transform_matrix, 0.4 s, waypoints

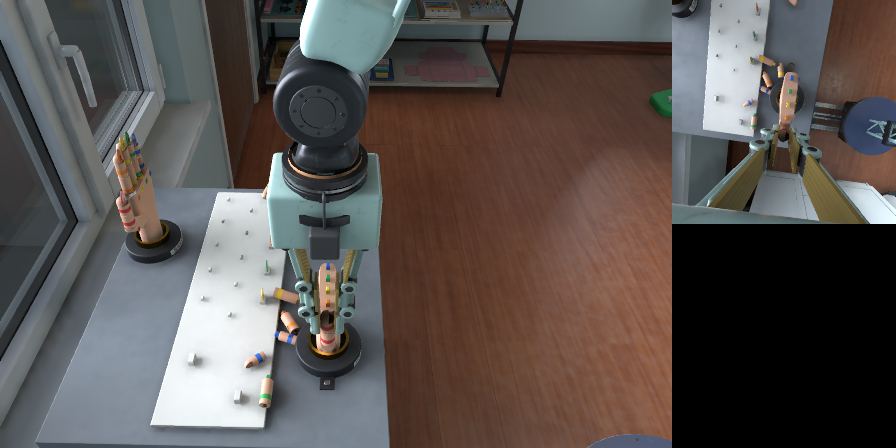R 759 -50 963, 0 0 -100, -100 -1 0, 18. Base. Camera 741 404 1544, 1 -74 -67, -100 -2 1
matrix: 0.013 -1.000 -0.003 0.759 -1.000 -0.013 0.001 -0.050 -0.001 0.003 -1.000 0.963; gripper: 0.018
base: 0.000 0.000 0.000

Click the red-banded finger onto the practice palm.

matrix: 0.022 -1.000 0.006 0.759 -1.000 -0.022 0.001 -0.050 -0.001 -0.006 -1.000 0.953; gripper: 0.000
